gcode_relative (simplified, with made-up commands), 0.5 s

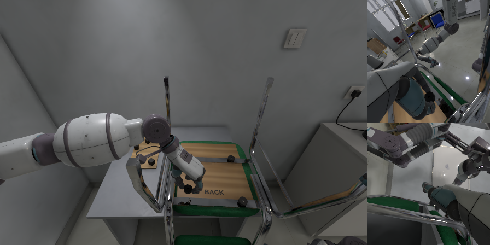R 441 -319 696, 62 69 -37, -61 72 33, 0, tips 83 118 98, 33 101 130, 7 105 137. L 541 -15 890, -1 0 -100, 34 94 0, 13, tips 21 -35 152, 23 -81 154, 9 -55 79. Base. Head 0 35. Camera 227 1 1399, 81 0 -58, 0 -100 0

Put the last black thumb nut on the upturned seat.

T2 G91 G1 X-3.5 Y-2.3 Z-12.9 A0.0 B0.0 C0.0 S0.0
T2 M100 (thumb) 1.0 0.5 0.5
